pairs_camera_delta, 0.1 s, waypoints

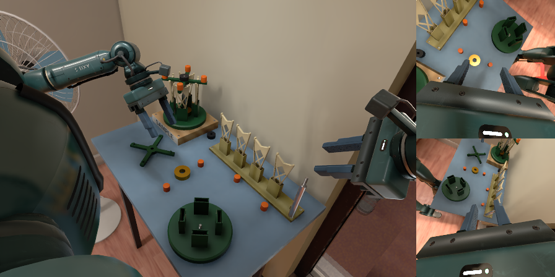R 205 35 444, -43 12 90, 46 -83 33, 36. L -125 -33 715, 40 87 28, -51 47 -72, 70. Base. Camera 1430, 4 -77 -64

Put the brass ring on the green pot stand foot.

R: position x=+9 y=+3 z=+28 rotation rx=-4.6 ry=-1.9 rz=-12.1 | L: position x=+18 y=+39 z=+33 rotation rx=+8.0 ry=-5.6 rz=+8.3 | base forward=+0 left=+0 turn_left=+0.0
